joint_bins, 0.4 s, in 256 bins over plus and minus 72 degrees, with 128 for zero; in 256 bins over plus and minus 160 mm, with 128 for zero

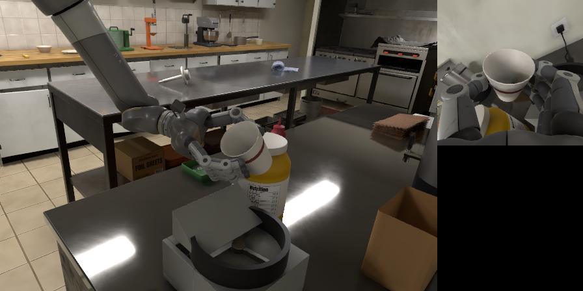R joints -77 48 -5 103 -130 86 -101, 491 540 293, 99 9 -9, 1 -76 -65, 67, tips 0 -49 176, 30 41 178, 0 41 178, -30 39 178. Torso joints 864. Camera 765 5 557, -49 78 -39, 83 55 5

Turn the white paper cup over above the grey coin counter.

140 133 128 114 134 126 138 87 128 128 128 128 128 128 128 128 128 128 128 128 127
